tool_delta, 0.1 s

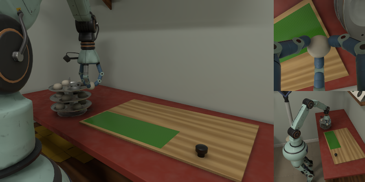R -208 196 859, -1 100 -1, 6 1 100, 32, tips 0 -25 145, 21 12 145, -20 11 145. Base. Camera 362, 0 26 97, 100 1 0

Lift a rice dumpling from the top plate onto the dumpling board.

R469487534500500503485t500506498i491495496m508496497 B500500500
